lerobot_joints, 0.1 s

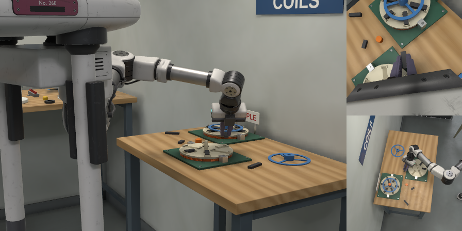R joints -38 104 96 104 111 92 -109, 818 -36 63, 43 38 -82, 67 -74 0, 13. Torso joints 578. Base. Camera -518 -915 441, 75 63 -20, 64 -77 0
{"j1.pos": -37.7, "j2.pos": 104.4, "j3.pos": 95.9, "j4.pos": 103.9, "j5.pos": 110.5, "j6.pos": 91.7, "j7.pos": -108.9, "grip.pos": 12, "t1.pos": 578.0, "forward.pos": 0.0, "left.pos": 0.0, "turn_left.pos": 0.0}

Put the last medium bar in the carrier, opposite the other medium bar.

{"j1.pos": -44.7, "j2.pos": 105.4, "j3.pos": 94.0, "j4.pos": 114.3, "j5.pos": 109.8, "j6.pos": 91.9, "j7.pos": -111.0, "grip.pos": 0, "t1.pos": 578.0, "forward.pos": 0.0, "left.pos": 0.3, "turn_left.pos": 0.0}
